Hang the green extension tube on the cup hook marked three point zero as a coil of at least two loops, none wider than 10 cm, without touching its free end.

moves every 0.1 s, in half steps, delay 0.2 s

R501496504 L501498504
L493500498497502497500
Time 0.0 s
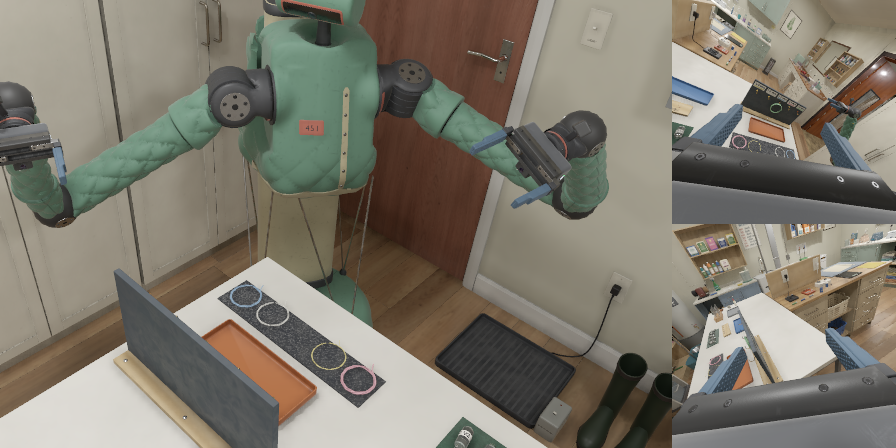C537 R379656468542524412410502457110e335748581 L578639474417515447446461574110e672716582

L478506491494506494500
L454518481490510490500
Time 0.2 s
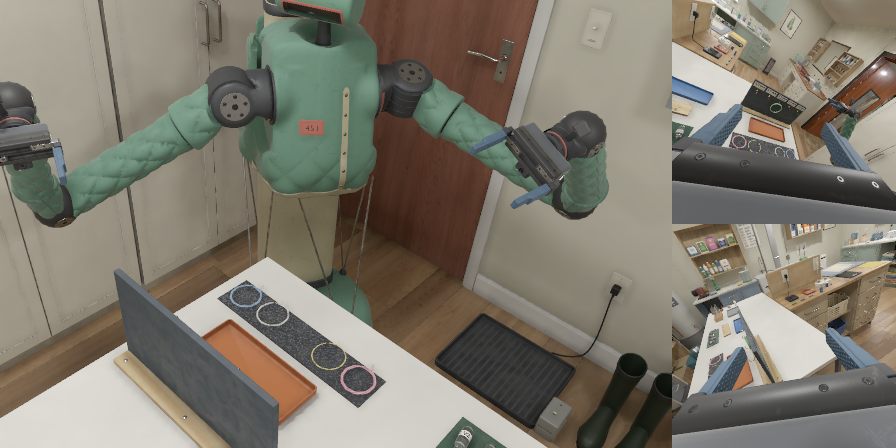C537 R379656468542524412410502457110e335748581 L578640474417515447446461574110e672716582

L433528471486514483500
L419534465483518480500
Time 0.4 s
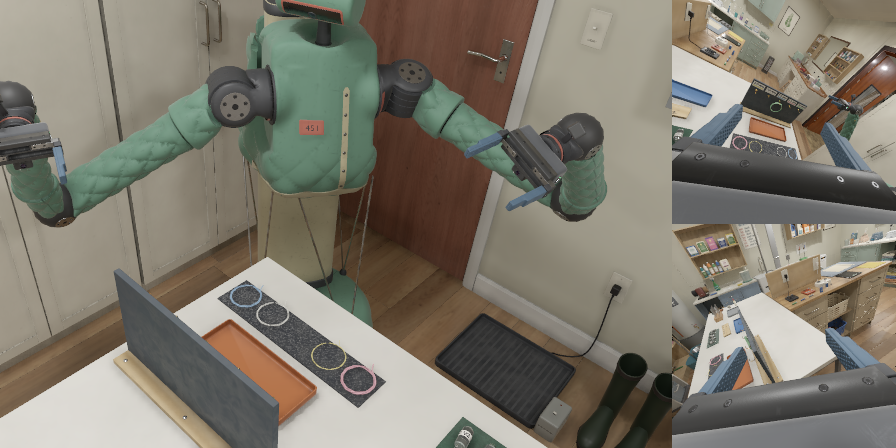C537 R379656468542524412410502457110e335748582 L574641472416516449447465577110e671716580

L410536462481520477500
L410538462481518477500
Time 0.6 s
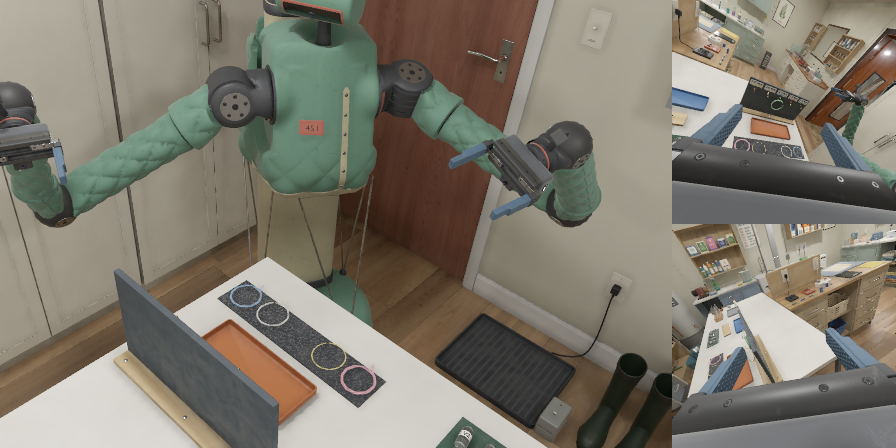C537 R379656468542524412410502457110e335748582 L566644468414519453449473582110e667717575

L410536462481518477500
L413538462482520476500
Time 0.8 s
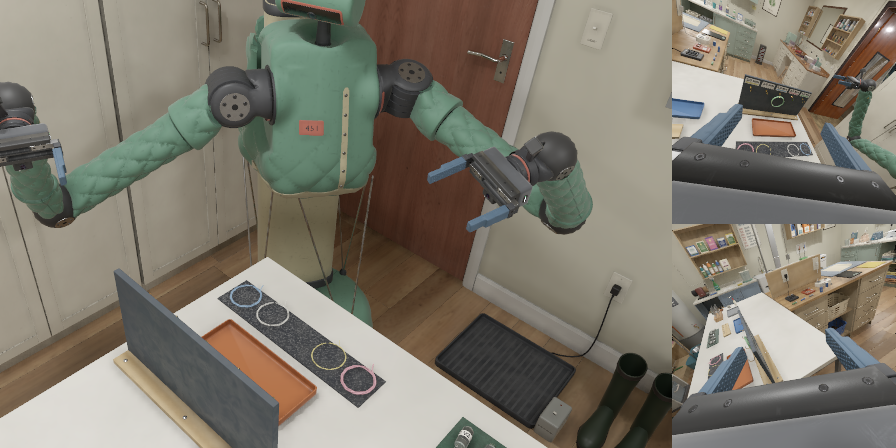C537 R379657467542524412410503457110e335748581 L556649463412523458454483587110e661717568

L413540462482520476460
R503496503 L413538462482518478460
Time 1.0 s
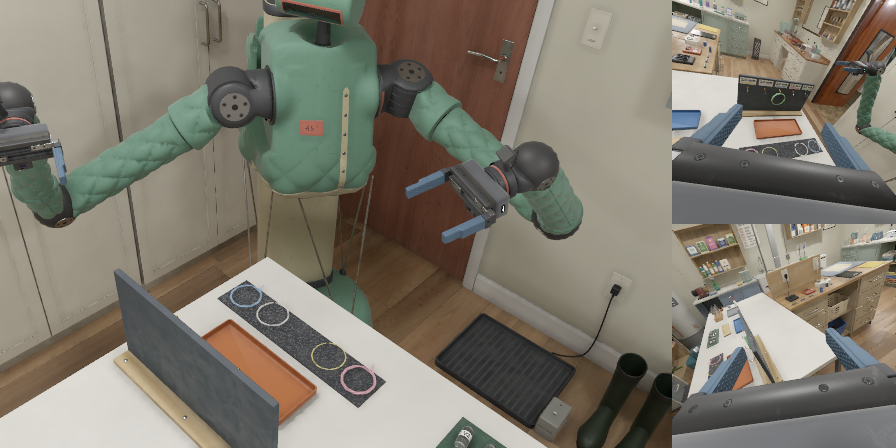C537 R379656468542524412410503457110e335747581 L549652460412527461457491590110e655717561

R503496503 L412540460481518477460
L414538460481518477460
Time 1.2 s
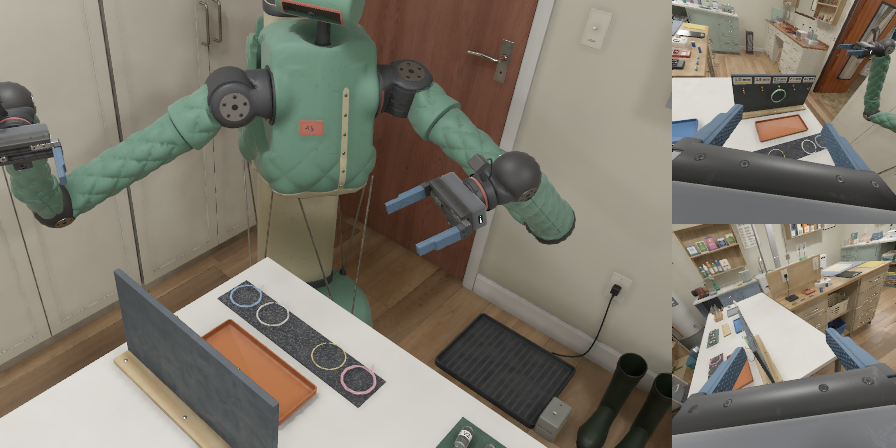C537 R379656468542524412410502457110e335747581 L537658454412534467466503594098e648715554

L413538462481520477460
L413542462481520477468
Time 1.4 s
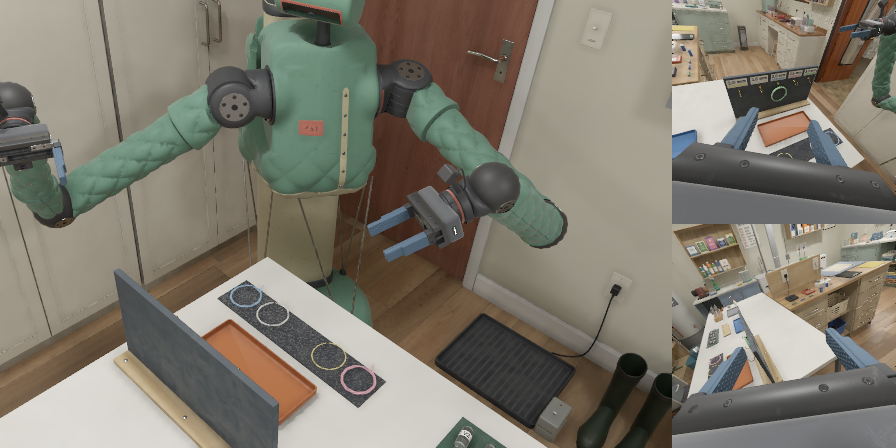C537 R379657468542524412410502457110e335747581 L529662451412538470471510595069e641714548

L414542460481518477500
L413542459481518477500
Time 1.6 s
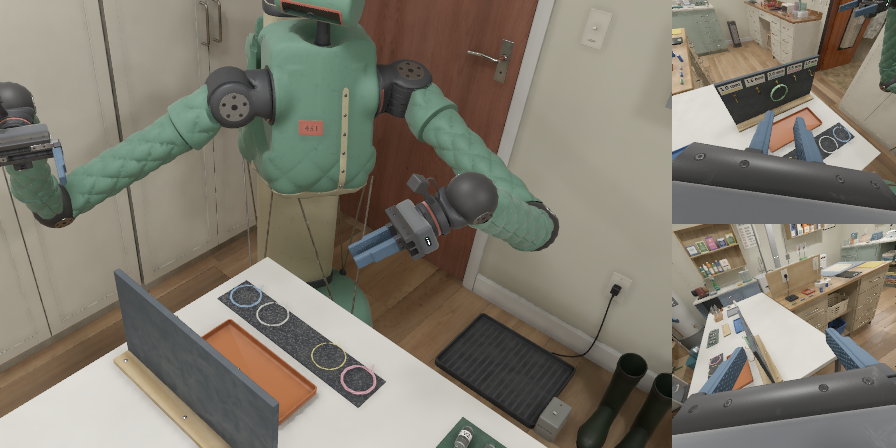C537 R379657468542524412410502457110e334747581 L517667445414544475482521596018e633712542

L414542460482520476500
L414542460482520476500
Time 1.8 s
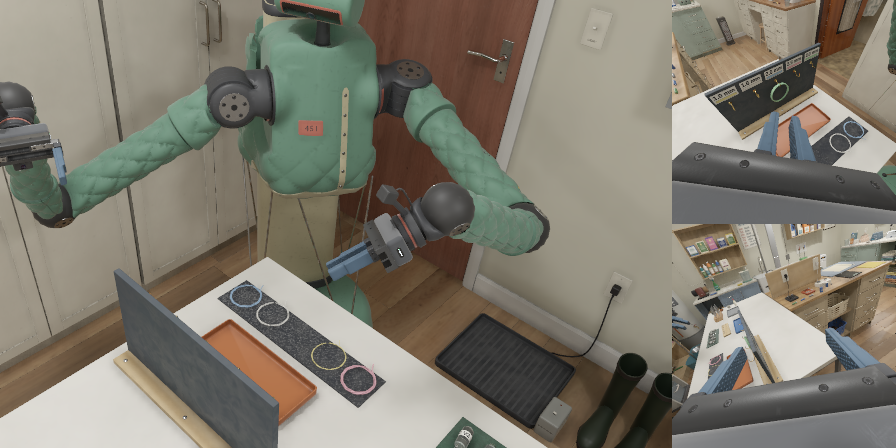C537 R379657468542524412410502457110e334747581 L508672440416550477491529595016e626710537

L414544460481518477500
L414544460481518477500
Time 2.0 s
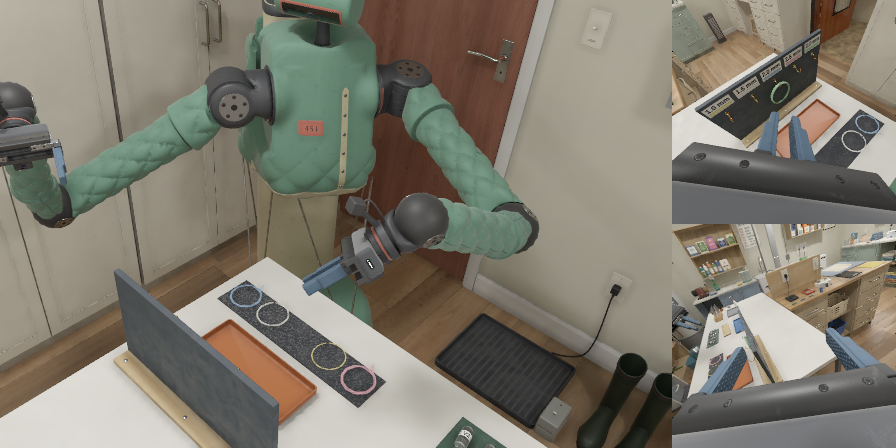C537 R379657468542524412410502457110e334747581 L498677436419556481502535594016e617707532

L419544462481518477500
L424542465482518478500
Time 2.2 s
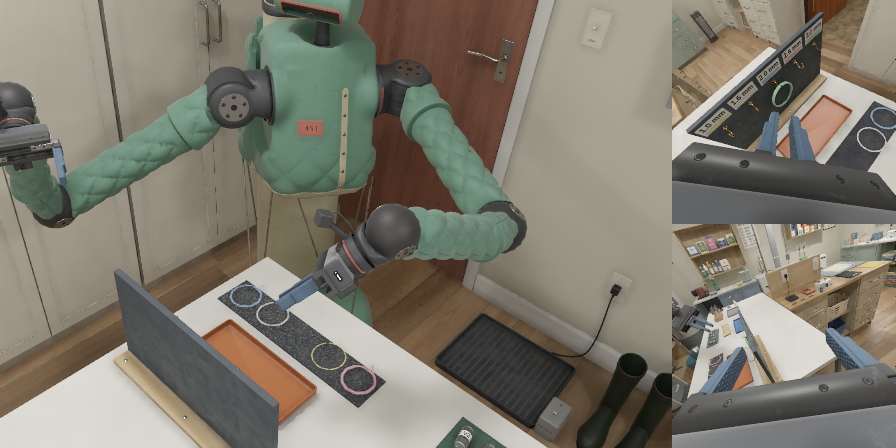C537 R379657468542524412410502457110e334747581 L488683431423561482512541590016e609703528

L437540469483514480500
L452530477486510486500
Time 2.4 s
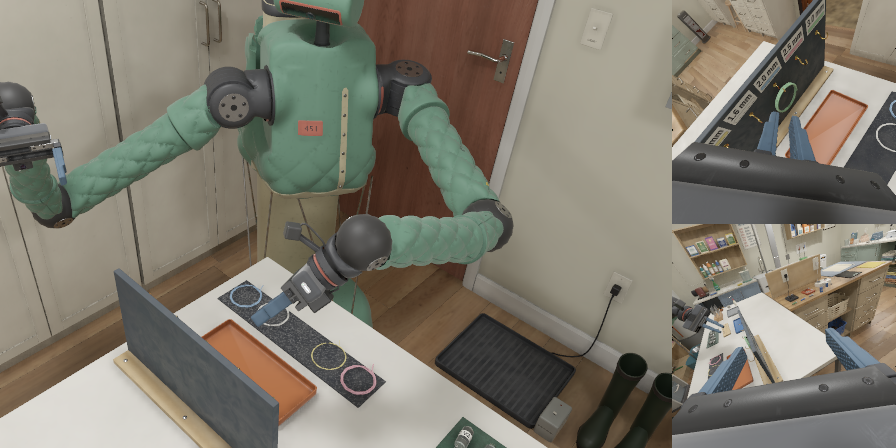C537 R379657468542524412410502457110e334747581 L481686428426565483520545587016e599700525

L466520485490508490500
L482510493494506494500
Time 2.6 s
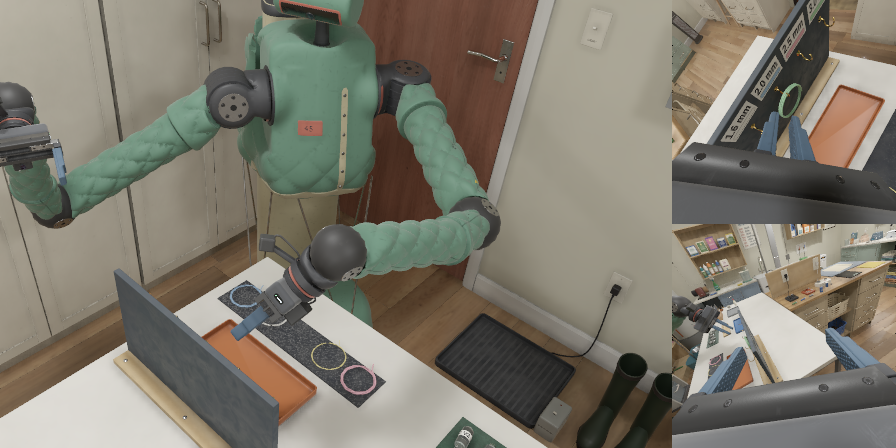C537 R379657468542524412410503457110e334747581 L473692423431571483530549582016e591697522

hold
L501496501
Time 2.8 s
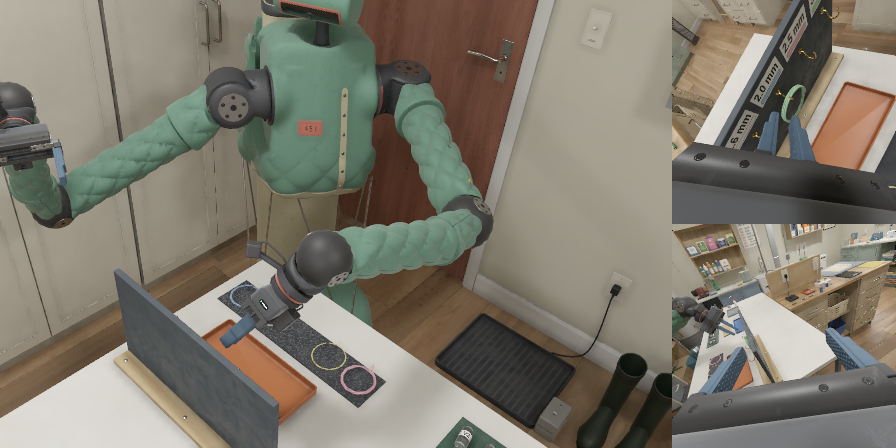C537 R379656468542524412410502457110e334747581 L469695422433572483534550580016e587696521

hold
hold
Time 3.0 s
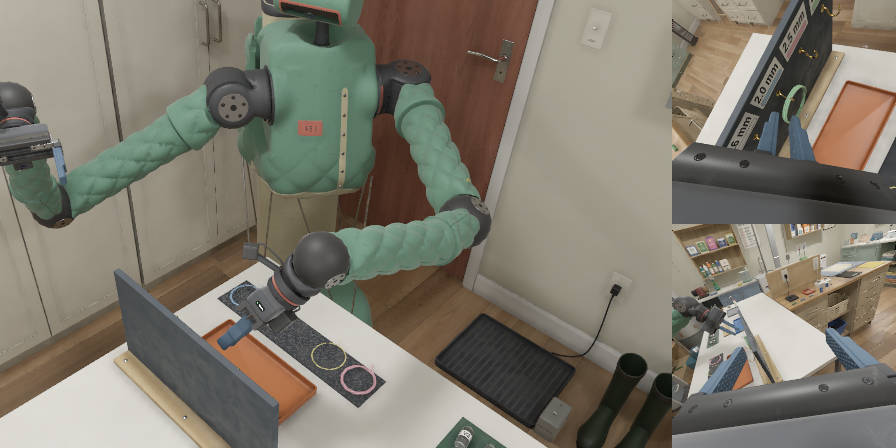C537 R379656468542524412410502457110e334747581 L469695421433572483535550579016e585696521

hold
L501496504
L503494506
L503492506
hold
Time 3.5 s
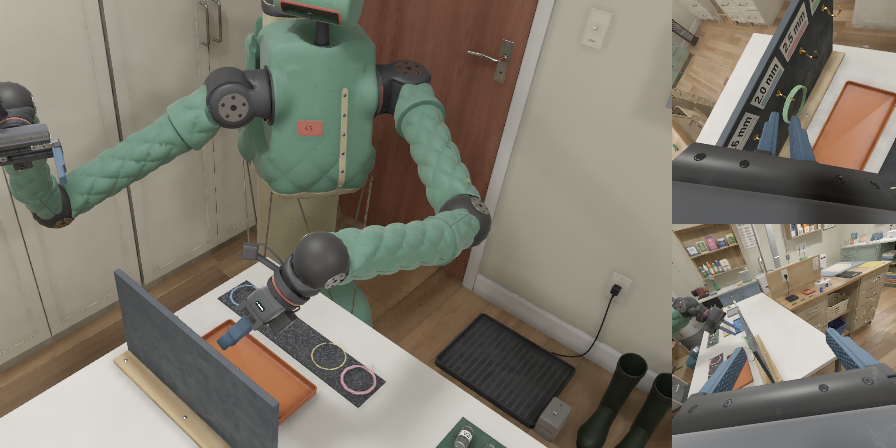C537 R379657468542524412410502457110e334747581 L469695421433572483535550579016e585696521

hold
hold
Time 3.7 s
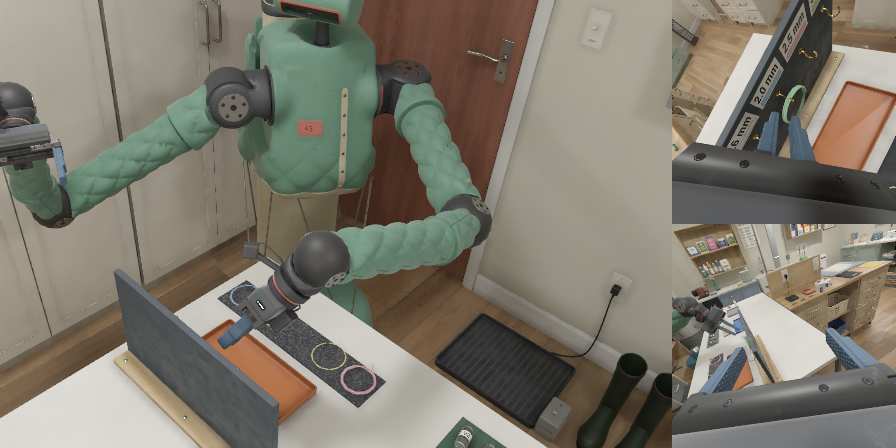C537 R379656468542524412410502457110e334747581 L469695422433572483534550579016e586696521

L491508503e475510497
L483518500497500500500e466520497
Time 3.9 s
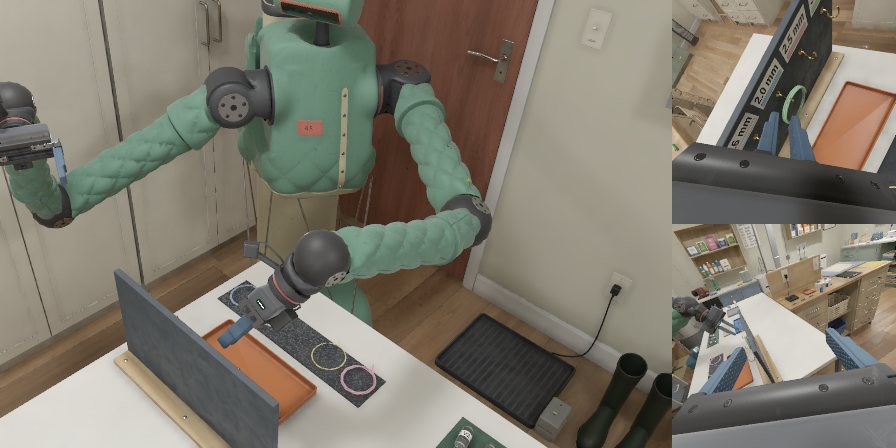C537 R379656468542524412410502457110e334747581 L469694422433572483534550579016e586695521

L477524500e463520497
L479522498e465510495
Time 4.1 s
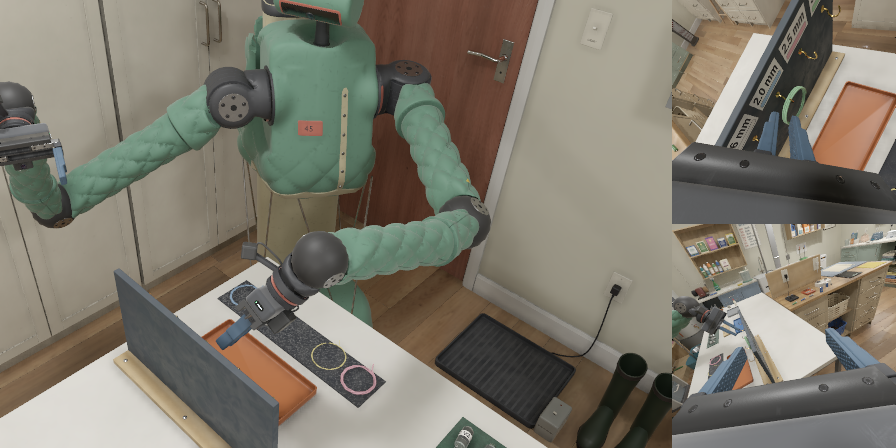C537 R379656468542524412410502457110e334747581 L468696422433572483535551579016e585696521

L482520498
L486514500
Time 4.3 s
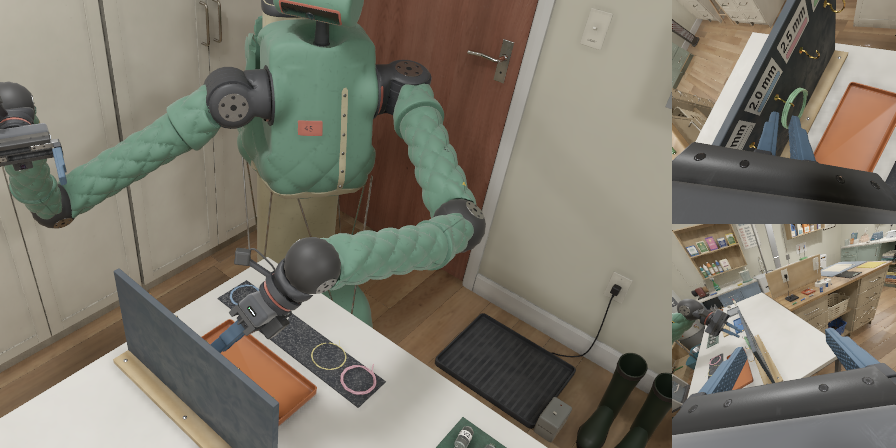C537 R379656468542524412410503457110e334747581 L465699421433572482535551579016e583698521

L492506500
L496504501
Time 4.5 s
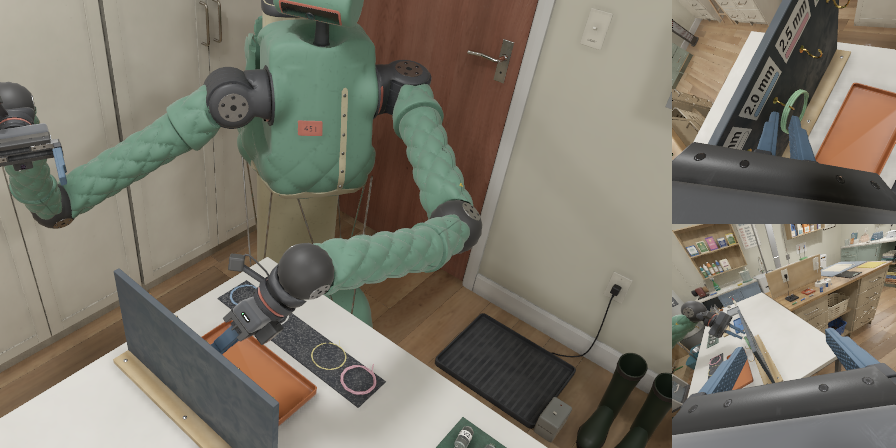C537 R379657468542524412410502457110e334747581 L463701421433572482535551579016e581699521

L499504504
L498504507
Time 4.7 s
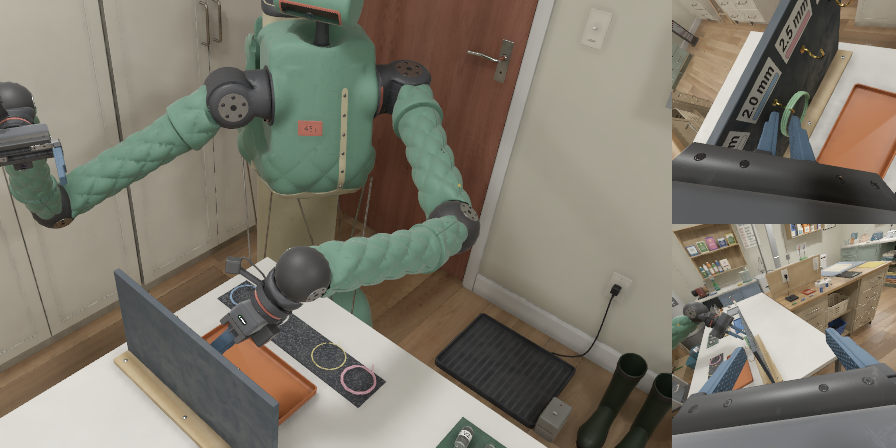C537 R379656468542524412410502457110e334747581 L462702420433572482535551579016e580700521

L500502506
hold
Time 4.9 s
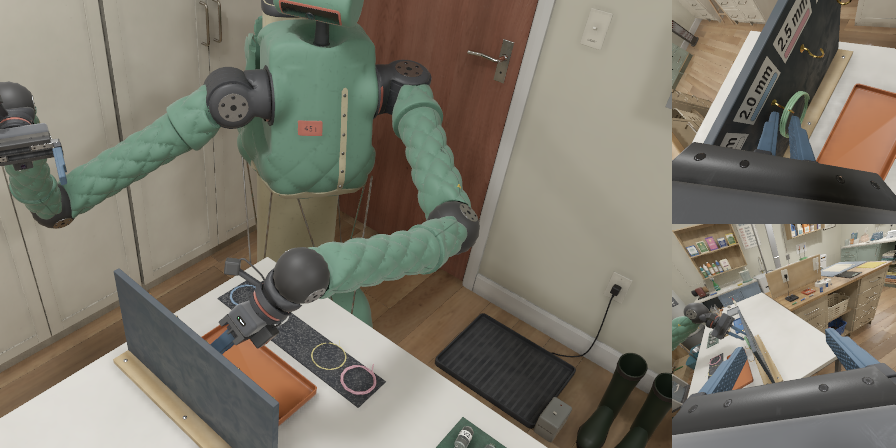C537 R379656468542524412410502457110e334747581 L462703420433572482534551579016e580700521

hold
L503496503500500500484
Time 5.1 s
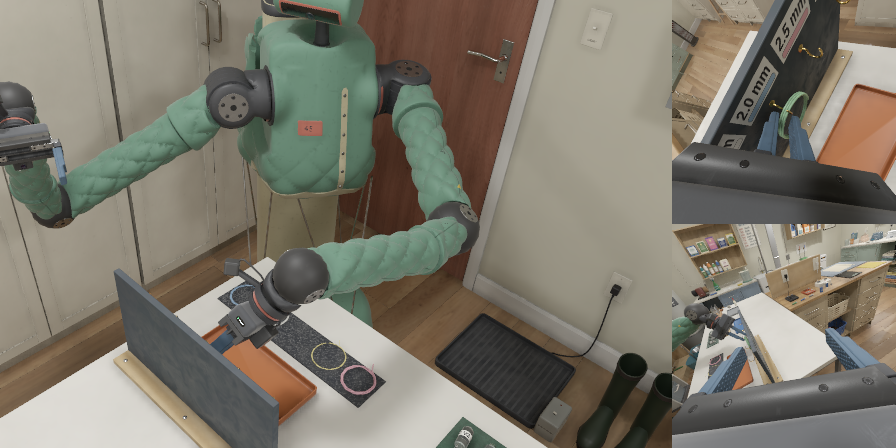C537 R379656468542524412410502457110e334747581 L462704421433572482534551579016e580700521

hold
hold
hold
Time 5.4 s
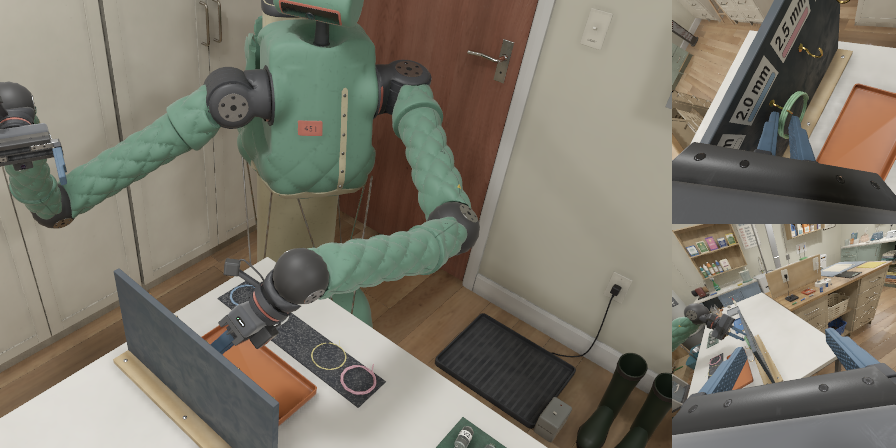C537 R379657468542524412410502457110e334747581 L462704421433572482535551579016e580701521

hold
hold
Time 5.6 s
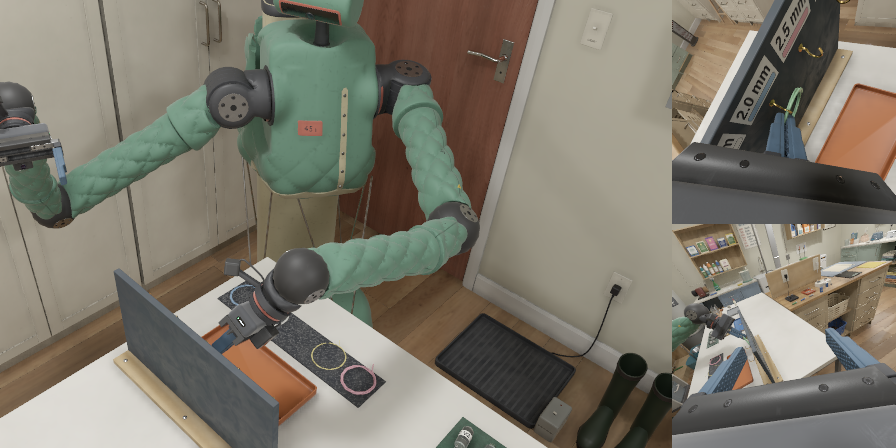C537 R379656468542524412410502457110e334747581 L462704421433572482535551579002e580700521

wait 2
L500492500
L499486496
L500480494
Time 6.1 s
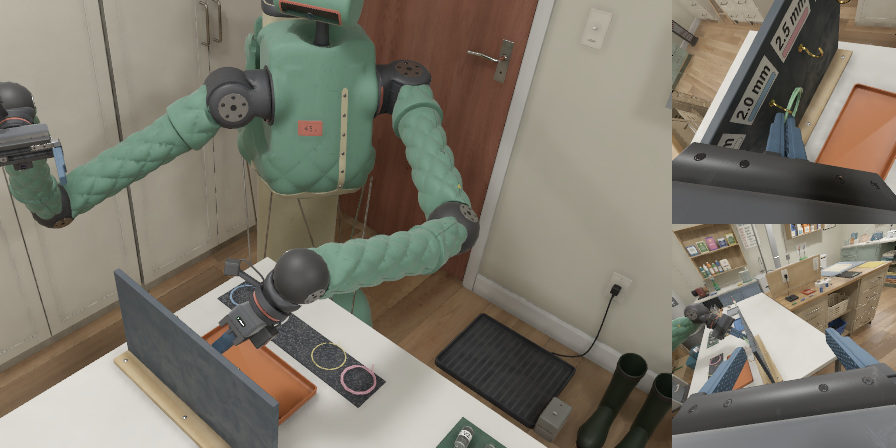C537 R379656468542524412410502457110e334747581 L462704421433572482535551579002e580700521

L504474496
L507470499
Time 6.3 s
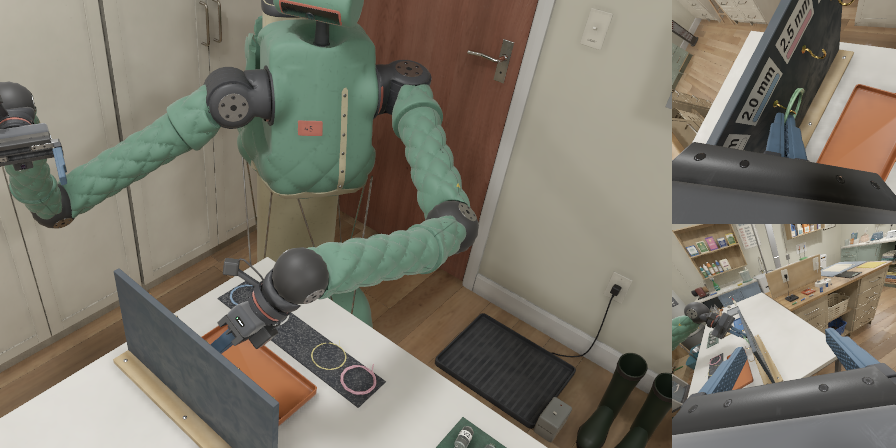C537 R379656468542524412410502457110e334747581 L461702420433572483535551579002e579700520

L508472503
L514480512
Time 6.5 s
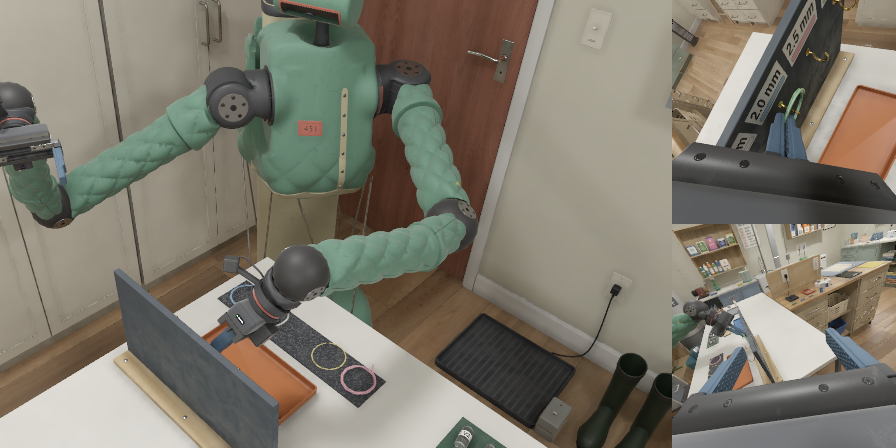C537 R379657468542524412410502457110e334747581 L462700419433572483535551579002e579698520

L519488520
L525494529
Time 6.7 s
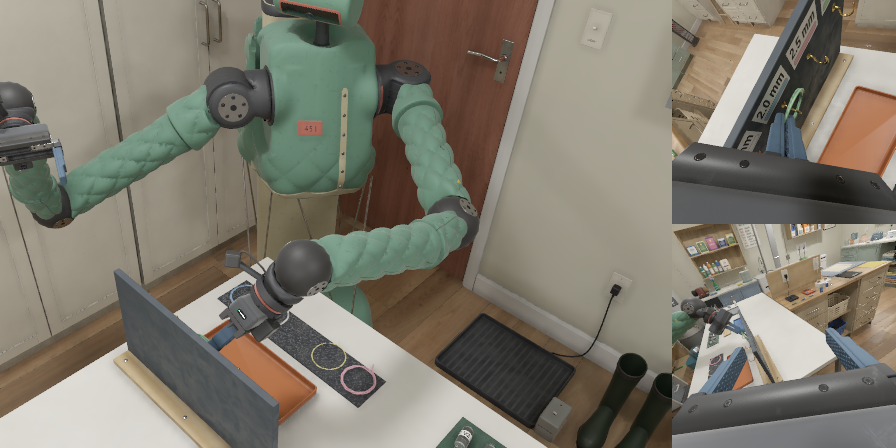C537 R379656468542524412410502457110e334747581 L463697419433572482535551579002e579696520

L523494539
L515496561
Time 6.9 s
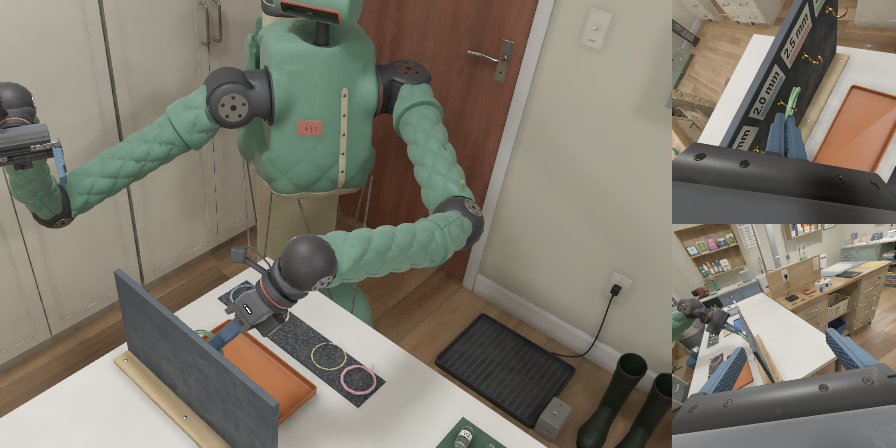C537 R379656468542524412410502457110e334747581 L465697422433572482534551579002e582697520

L497496581
L473496584
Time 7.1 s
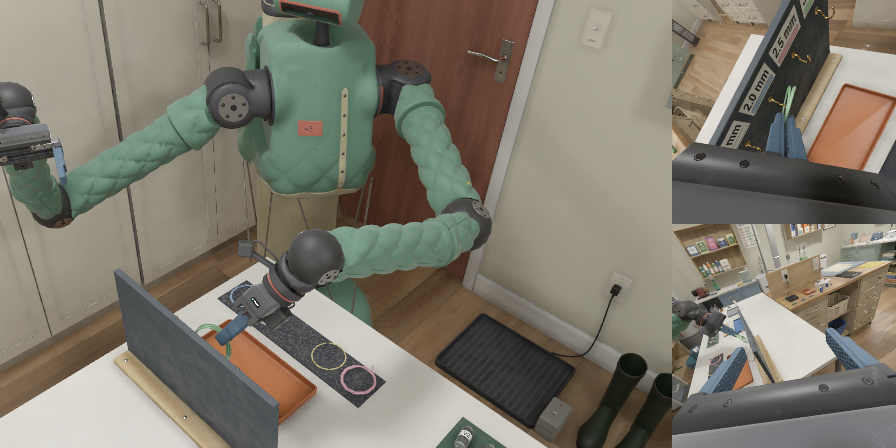C537 R379656468542524412410502457110e334747581 L467697426433572482534551579002e586698521

L448496578
L434498570e466510494
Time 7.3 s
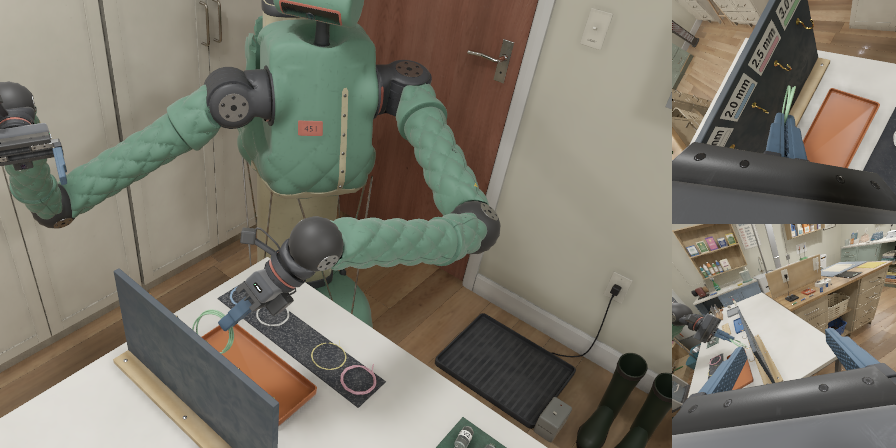C537 R379656468542524412410502457110e334747581 L466697435433572482534552579002e592700523

R500496503 L427498565e456510492
R500496503 L428496555e453506492
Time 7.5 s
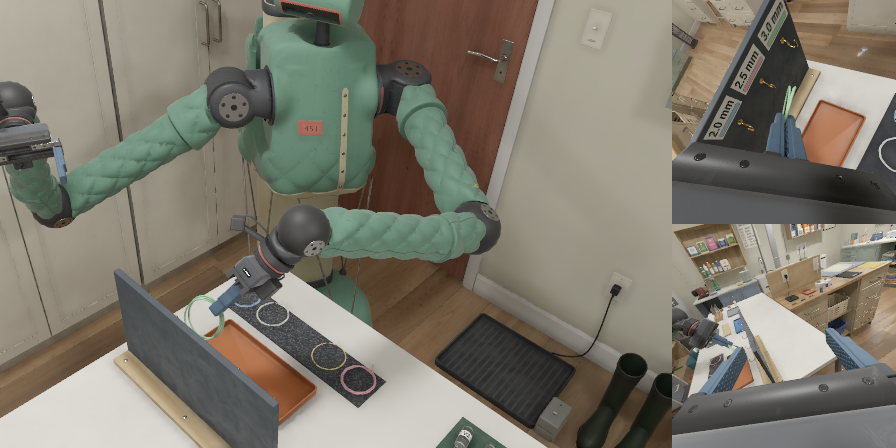C537 R379656468542524412410502457110e334747581 L462697441433572482534551579002e592701523

L436496546
L451496533
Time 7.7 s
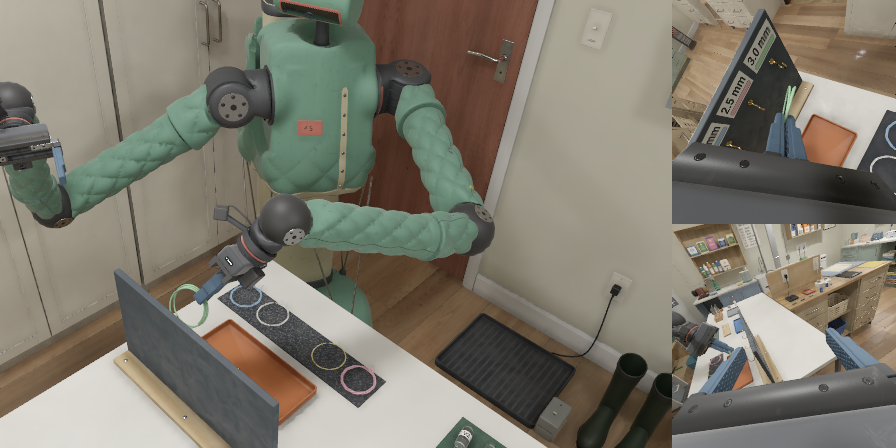C537 R379656468542524412410503457110e334747581 L452697449433572482534551579002e589702522

L464496521
R503496503 L483496511
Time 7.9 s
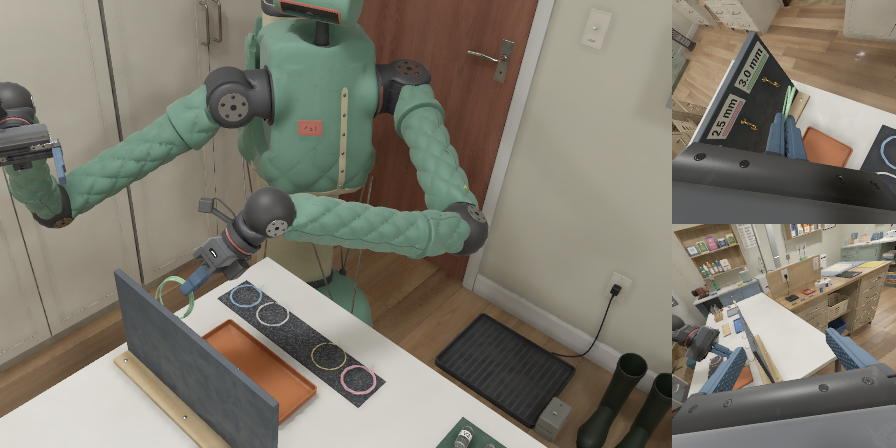C537 R379656468542524412410503457110e334747581 L445697453433572482535551579002e585702522

hold
hold
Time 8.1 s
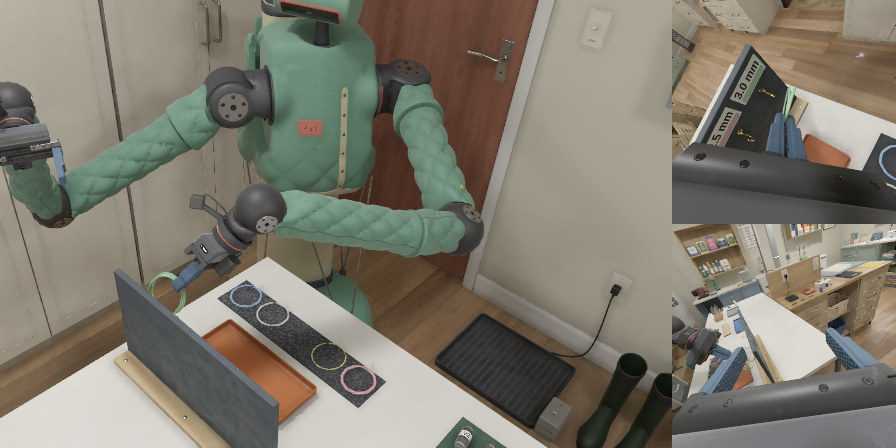C537 R379656468542524412410502457110e334747581 L442697455433572482535551579002e583701521

hold
L492494494
L480494486
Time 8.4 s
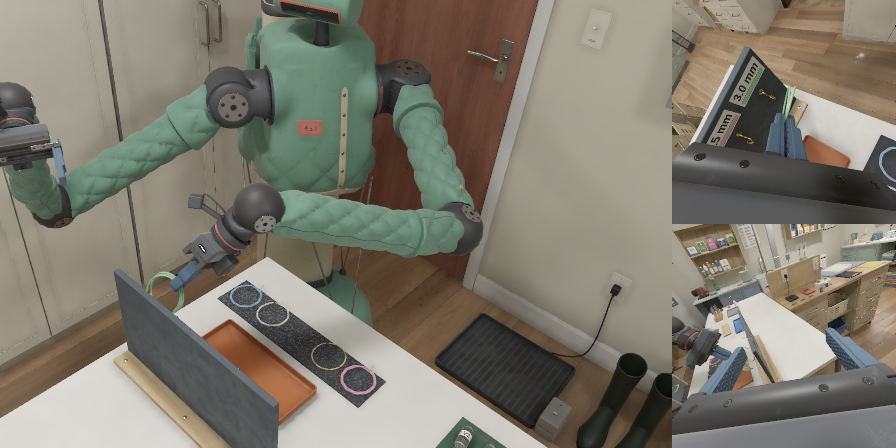C537 R379657468542524412410502457110e334747581 L442697455433572482535551579002e583701521

L473496478500498500500
L475496474500498500500
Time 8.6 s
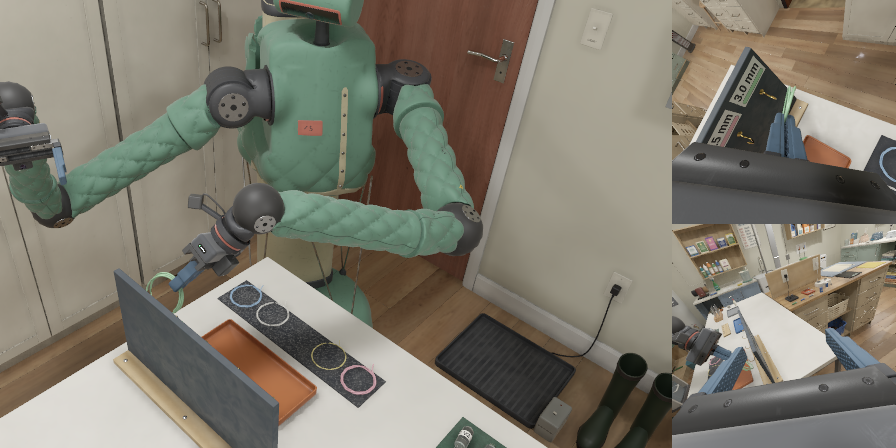C537 R379656468542524412410502457110e334747581 L441697454433572482535551579002e582701521

L478496474
L479496478500500500500
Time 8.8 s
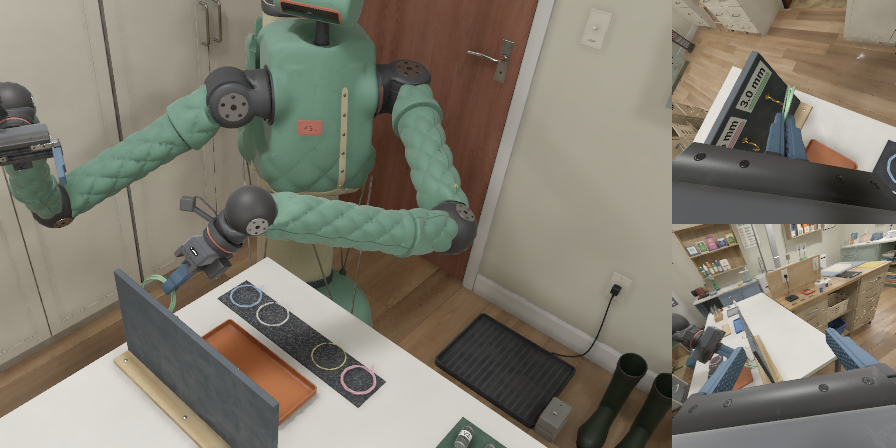C537 R379657468542524412410502457110e334747581 L438697451433572482534551579002e578700520

L485498484
L487502490
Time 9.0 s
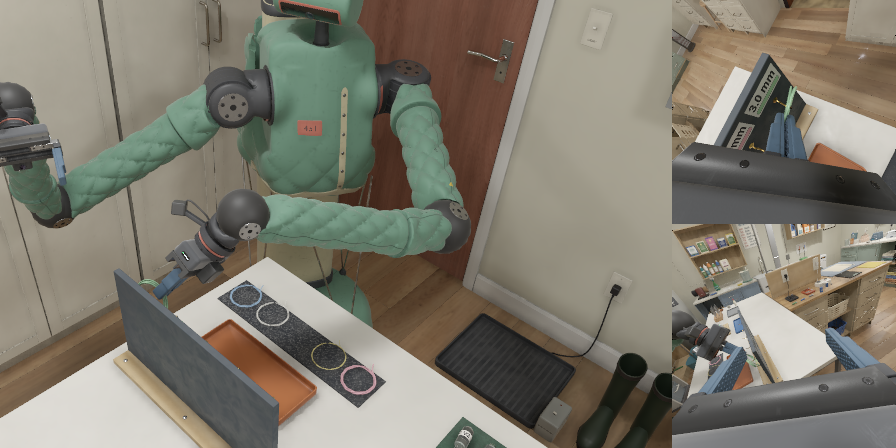C537 R379657467542524412410503457110e334747581 L435697448433572483534551579002e574699520

L493508496
L497512500
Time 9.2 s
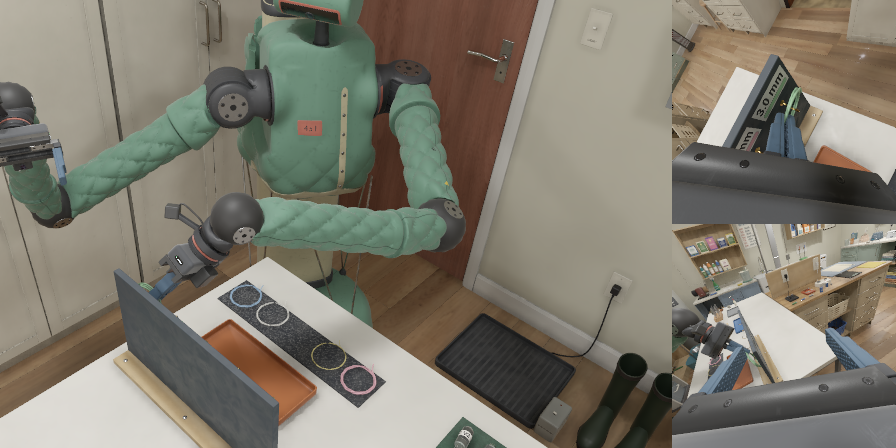C537 R379657467542524412410502457110e334747581 L433697446433573483534550579002e571698519

L497516506
L497516508
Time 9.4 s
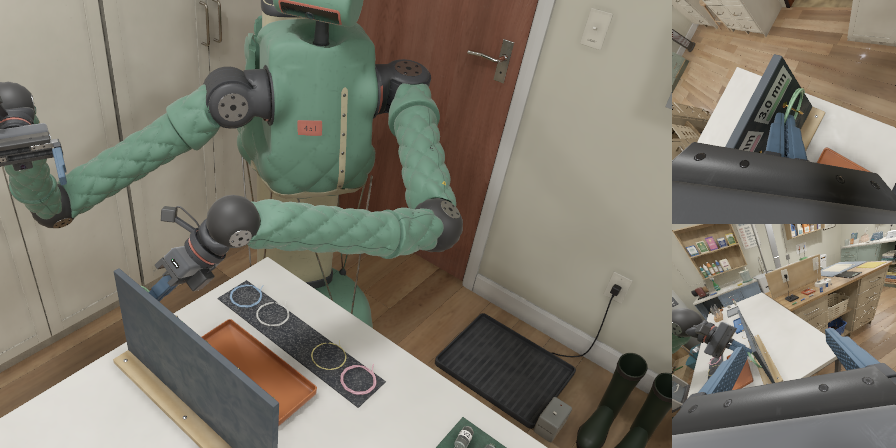C537 R379656468542524412410502457110e334747581 L432698445433573483534550579002e570698519

L500516511
L504512513500500500514
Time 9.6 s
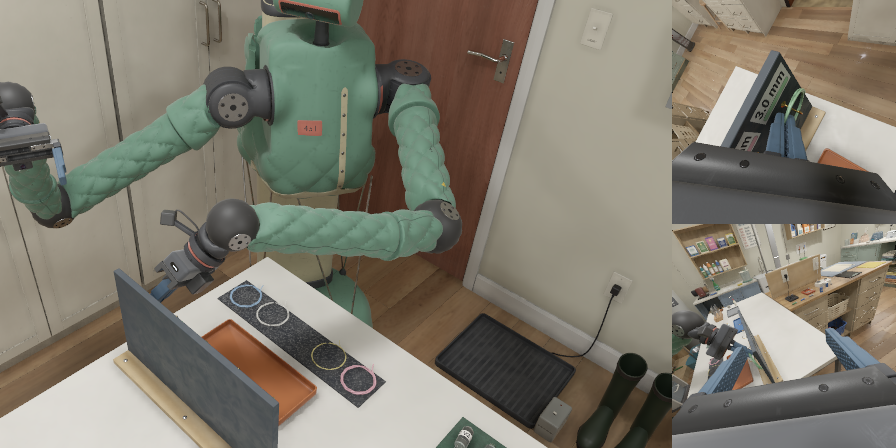C537 R379657468542524412410502457110e334747581 L432700445433573483534550579002e570699520

L504506510
hold
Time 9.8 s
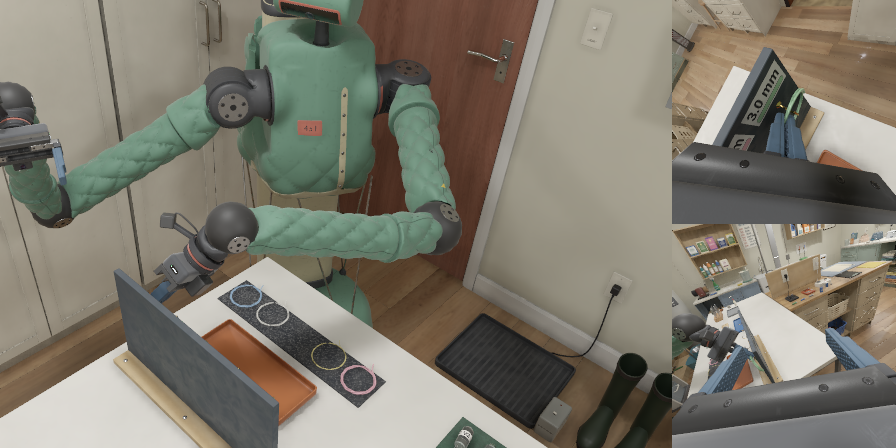C537 R379657468542524412410502457110e334747581 L431702446433573483534551579002e571701520

hold
L500496503
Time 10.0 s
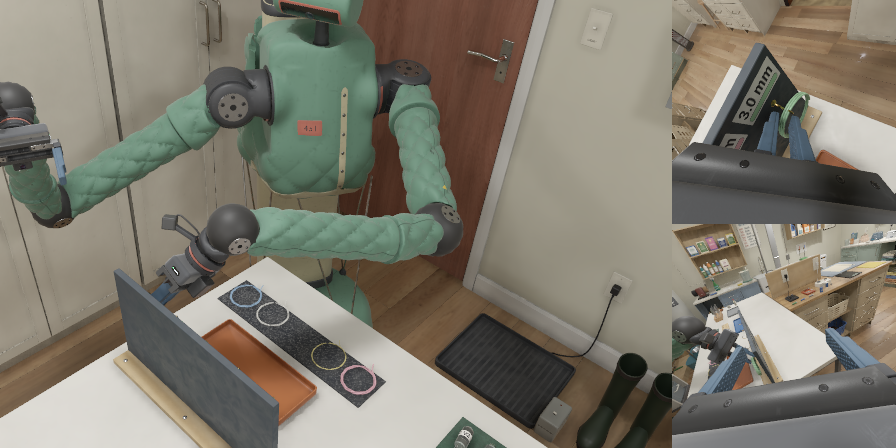C537 R379657468542524412410502457110e334747581 L432703447433573483534550579016e571702520

hold
hold
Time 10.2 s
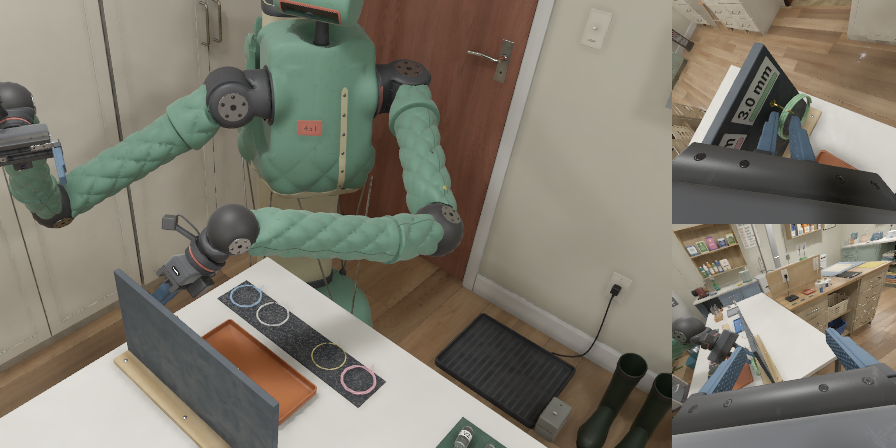C537 R379656468542524412410502457110e334747581 L432703447433573483534550579016e571702520

hold
L504492501
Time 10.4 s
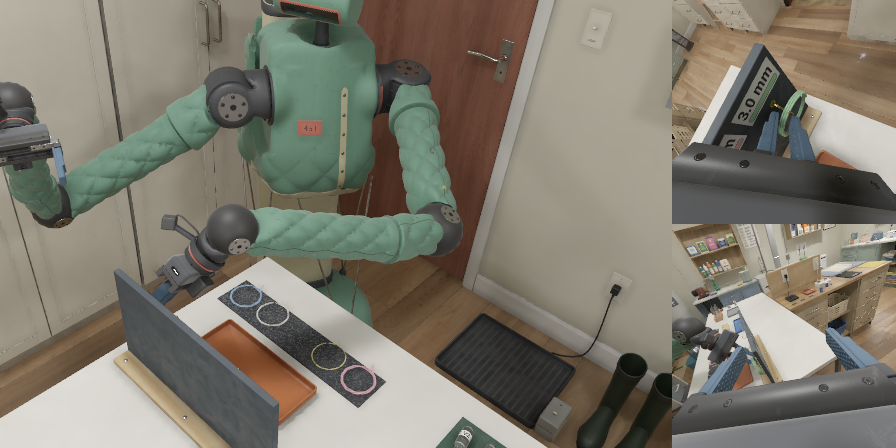C537 R379657468542524412410502457110e334747581 L432703447433573483534550579016e571702520

L508486500
L514480503
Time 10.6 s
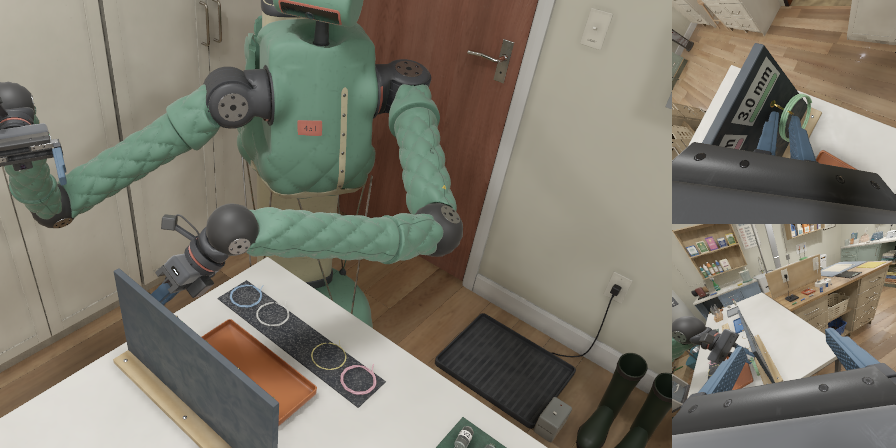C537 R379657468542524412410502457110e334747581 L432703447433573483534550579016e571702520

L521474507
L534464515
